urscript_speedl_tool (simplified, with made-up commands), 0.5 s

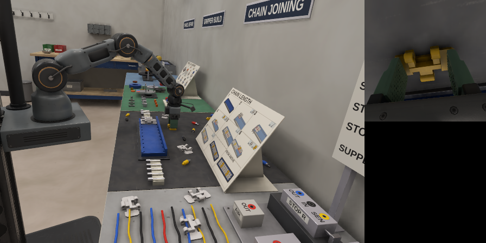R -14 434 1187, 0 100 0, 18 0 -98, 56. Base. Camera 456, 3 33 94, 100 -8 0

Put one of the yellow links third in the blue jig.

speedl(in_tool([0.001, 0.000, 0.004, 0.01, 0.01, 0.00]), a=5)
rq_move(169)
set_base([0.000, 0.000, 0.000])
